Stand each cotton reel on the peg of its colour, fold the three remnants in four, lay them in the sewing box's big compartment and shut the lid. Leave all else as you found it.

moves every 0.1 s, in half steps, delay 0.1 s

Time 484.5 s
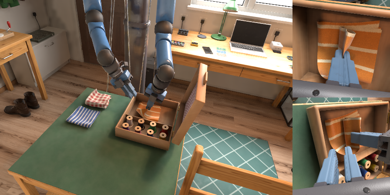C538 R495654439558580487579441486016e438587516 L515668434476597510591526468002e533591501

R457490487494480519500
R452486484494480519500
R452486484494480519500
R452488484493478521500
R453488486493478521500
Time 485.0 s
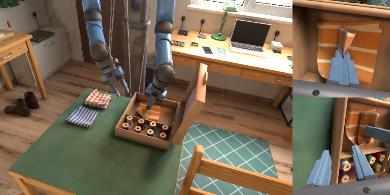C538 R481649436544589491590456507040e437587514 L515668434476597510591526468002e533591501

R453488486493478521500
R452488482494478519500
R456492480496478518500
R461496477496474514500
R463500473497472512500
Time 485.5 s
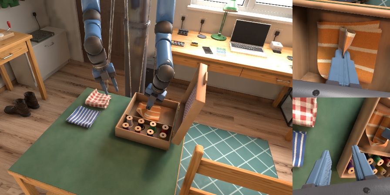C538 R468644432530595493592474529040e436586511 L515667434476597510591526468002e533591501

R465502471499472510500
R465502471499472510500
R465502471499472510500
R465502471499472510500
R466502469497472510500
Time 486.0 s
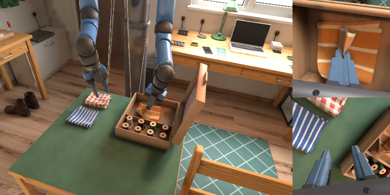C538 R458643425522598498582482554040e435583502 L515668434476597510591526468002e533591501

R466502469497472510500
R466502469499472510500
R464502469499470510500
R466502469499470508500
R466502469499472508500
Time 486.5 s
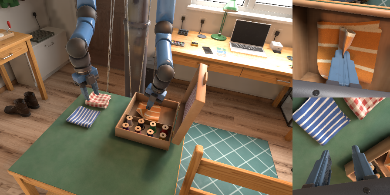C538 R448643419514599501567490574040e434578494 L515668434476597510591526468002e533591501

R464502469497472510500
R464502469497472510500
R466502467497472510500
R466502467499472510500
R466502467499472510500
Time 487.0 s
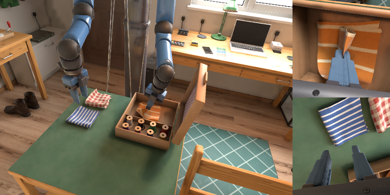C538 R437642411505600501542497591040e433573486 L515667434476597510591526468002e533591501

R472502470497478508500
R481504477497484506500
R490504485
R497506492500498502500
R501506494
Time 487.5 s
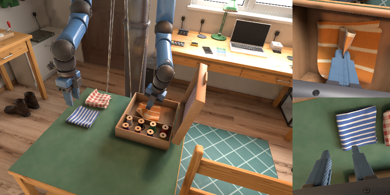C538 R431641407500600500528500596040e432570482 L515668434476597510591526468002e533591501

hold
hold
hold
L499508496499500496500
L496508498497500490500
L496508499494500485500
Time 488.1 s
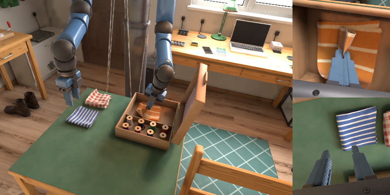C538 R431641407499600500527500596040e432570482 L514668434477597510591525468002e532591501

L494510501492500481500
L492510501493498479500
L492510499493498479500
L494510499494500481500
L494508499494500481500
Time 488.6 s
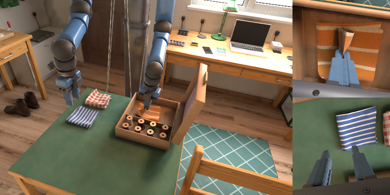C538 R431641407499600500527500596040e432570482 L513669435493600504594508467002e532591505

L492508499493498479500
L492508501493498479500
L492508501493500479500
L492508501493500479500
L494508499495498479500
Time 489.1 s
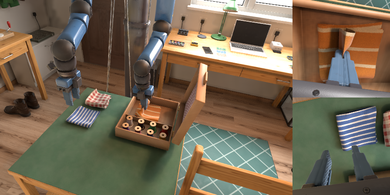C538 R431641407499600500527500596040e432570482 L510670436515599496594484469002e531591506

L494506499494498481500
L494506499494500483500
L496506499496500487500
hold
hold
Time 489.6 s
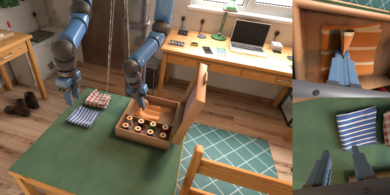C538 R431641407499600500527500596040e432570482 L508671436531595491590467471002e529591505

hold
L501504496500500500520
hold
hold
hold
hold
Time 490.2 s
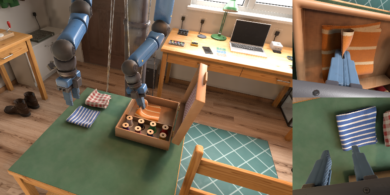C538 R431641407499600500527500596040e432570482 L508670436532594490590466471010e529591505

hold
hold
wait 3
L496490499502500500500
L492474501
L486458502
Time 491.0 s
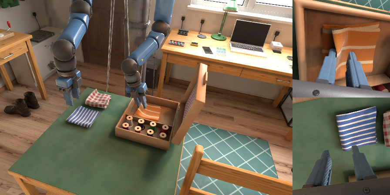C538 R431641407499600500527500596040e432570482 L507669436532594491590466471022e529591505

L481448504
L486444500
L493444493500500502500
L502446482493500507500
L512448471488502515500
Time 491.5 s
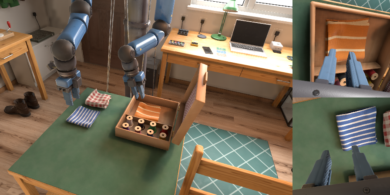C538 R431641407499600500527500596040e432570482 L503652437531595489590467471022e530591507

L518450468488502517500
L520450466488502517500
L520450466488502517500
L520450466488502517500
L521450464488502515500
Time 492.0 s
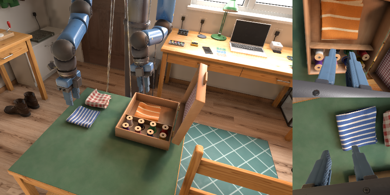C538 R431641407499600500527500596040e432570482 L508637429515596477594479473022e533591512

L521450464486502514500
L522450467486502516500
L526450471488502517500
L534454474488502513500
L539456479491500511500
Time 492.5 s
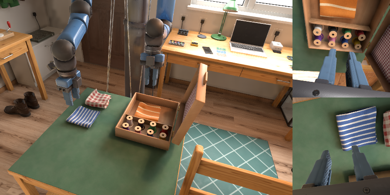C538 R431641407499600500527500596040e432570482 L514621421500594465596490473022e533591513

L542458483491500511500
L546460484491500511500
L546462484491500511500
L546460484491500511500
L546458484491500511500
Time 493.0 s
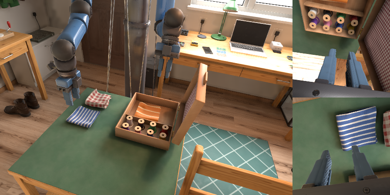C538 R431641407499600500527500596040e432570482 L525610418490590456596497473022e533591512

L547460482491500511500
L546460484491500511500
L546460484491500511500
L546462484491500511500
L548468486491500511500
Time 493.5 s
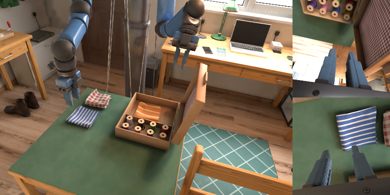C538 R431641407499600500527500596040e432570482 L539595414480582447596506473022e534591507

L555482493491498509500
L561494496491498509500
L565500498491498509500
L566506500491498509500
L564508500489498509500
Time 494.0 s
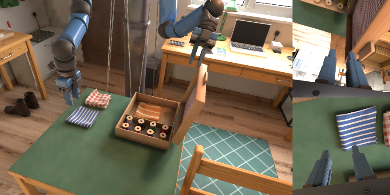C538 R431641407499600500527500596040e432570482 L555591414473575440595513473022e538591503

L564508500489498509500
L554506501493498507500
L540506499495498505500
L523506497
L508506497
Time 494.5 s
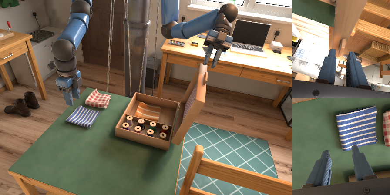C538 R431641407499600500527500596040e432570482 L569591415469568434595517473022e541590502

L502506496500500500500
hold
L502504496
R501510492
R501518492e487530525 L502504496e484514516
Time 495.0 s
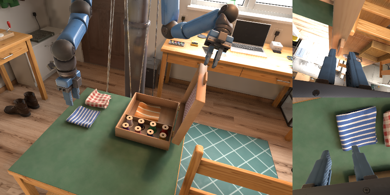C538 R431641407499600500527500596040e432570482 L569591415469568433595517473022e542590501

R501524492e487542525 Le488524513
R503530492e489550527 Le491530509
R501536492e489552527 L503502494e495532505
R501542494e487556527 Le498536504
R501544494e487560525 Le498538500
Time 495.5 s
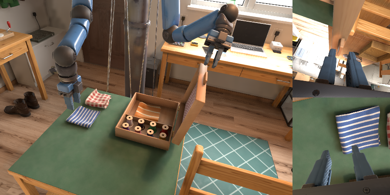C538 R431648407499600500527500596040e432575482 L569591415469568433595517473022e544595499

R503544494e489560525 Le500540498
R501542492e489560525 Le502538498
R501542492e489558525 Le502536496
R501538494e489554525 L502506496e502534498
R501532494e489548525 Le500528500
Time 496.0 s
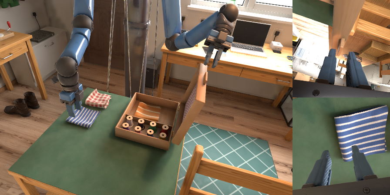C538 R431658407499600500527500596040e432586482 L569591415469568433595517473022e548605495

R501526494e489540525 L502506496e498522502
R501520494e489532523 Le493516505
Re489526523
hold
hold
R503512494502500500488
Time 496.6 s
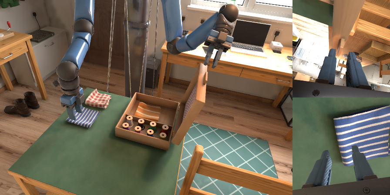C538 R431662407499600500527500596040e431591482 L569591415469568433595517473022e550609492

R503520494
R501524492
R501528492
R501530492500500498500
R503530492
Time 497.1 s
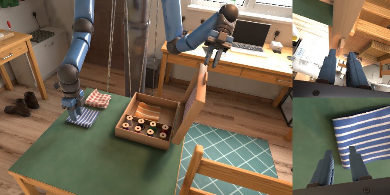C538 R431666407499600501527500596028e432590481 L569591415469568433595517473022e550609492

R501530492
R501532492
R501532490
R503530490498500500500
R503526490
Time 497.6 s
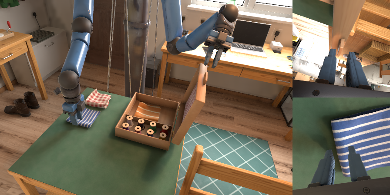C538 R431673407500600501527499596028e431587478 L569591415469568433595517473022e550609492

R501524492
hold
R501510490
hold
hold
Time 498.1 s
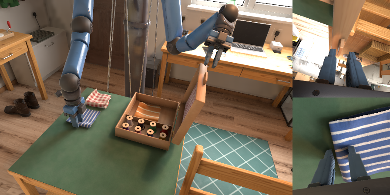C538 R431676407500600500527500596028e431586477 L569591415469568433595517473022e550609492

hold
hold
hold
R499508492
hold
R501508490
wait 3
R501510490
R501512490
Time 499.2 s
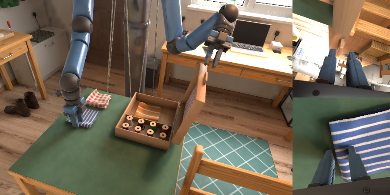C538 R431675407500600500527500596028e431586477 L569591415469568433595517473022e550609492

hold
hold
R501510492
hold
hold
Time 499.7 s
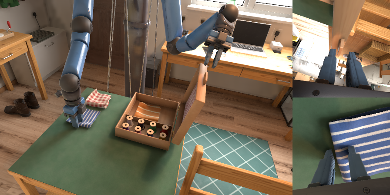C538 R431676407500600500527500596028e431586477 L569591415469568433595517473022e550609492

hold
R501508490502500500493
R503508492
R503510494500500500500
R502510496
hold
